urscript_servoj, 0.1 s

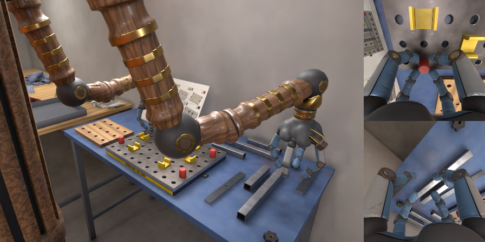R joints 36 13 -11 95 3 -108 -114, 574 -488 1005, 0 0 -100, 0 100 0, 59, tips 0 -40 179, 39 0 179, 0 40 179, -40 0 179. L joints -28 12 36 85 -7 -95 38, 619 250 909, 0 0 -100, -71 -71 0, 42, tips 0 31 179, 31 0 179, 0 -30 179, -31 0 179. Torso joints 652. Base. Camera -163 -663 1454, 69 61 -39, 67 -74 1
servoj([0.6235, 0.2344, -0.1902, 1.6496, 0.0477, -1.8787, -1.9947]) # right
rq_move(177) # right
set_thumb([0.000, -0.040, 0.179]) # right
set_index([0.039, 0.000, 0.179]) # right
set_middle([0.000, 0.040, 0.179]) # right
set_ring([-0.040, 0.000, 0.179]) # right
servoj([-0.4908, 0.2097, 0.6212, 1.4858, -0.1177, -1.6511, 0.6557]) # left
rq_move(201) # left
set_thumb([0.000, 0.031, 0.179]) # left
set_index([0.031, 0.000, 0.179]) # left
set_middle([0.000, -0.030, 0.179]) # left
set_ring([-0.031, 0.000, 0.179]) # left
set_torso([0.652])
set_base([0.000, 0.000, 0.0000])

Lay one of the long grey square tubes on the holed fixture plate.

servoj([0.6099, 0.2500, -0.2007, 1.6335, 0.0537, -1.8787, -2.0048]) # right
set_index([0.040, 0.000, 0.179]) # right
servoj([-0.4920, 0.2092, 0.6183, 1.5159, -0.1172, -1.6809, 0.6563]) # left
rq_move(200) # left
set_base([0.000, 0.000, 0.0003])
